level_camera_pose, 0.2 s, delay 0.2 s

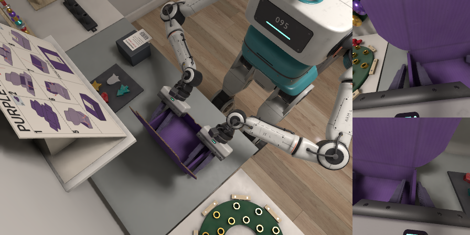R -95 940 383, -58 63 -52, -66 0 75, 40. L 50 939 217, -59 63 -50, -65 -1 76, 37. Base. Camera 1767, 0 91 41, 100 0 0
R476735346442563448434500575040 L512735304441563450435499576037 B500500500

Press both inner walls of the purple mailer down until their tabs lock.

R476735346442562447433500574034 L512735304441563450435499576031
